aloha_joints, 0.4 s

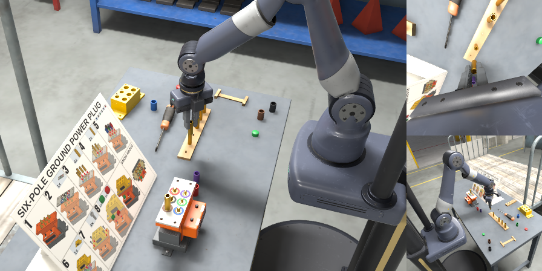R joints -7 35 96 0 48 52, 475 50 941, 0 0 -100, -71 -71 0, 13. Torso joints 541. Base. Camera 187 1100 1893, 17 -72 -68, -96 -27 4
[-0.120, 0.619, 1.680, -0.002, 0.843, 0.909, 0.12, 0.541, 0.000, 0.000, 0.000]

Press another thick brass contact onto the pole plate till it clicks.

[-0.349, 0.575, 1.618, 0.006, 0.948, 1.134, 0.06, 0.541, 0.000, 0.000, 0.000]
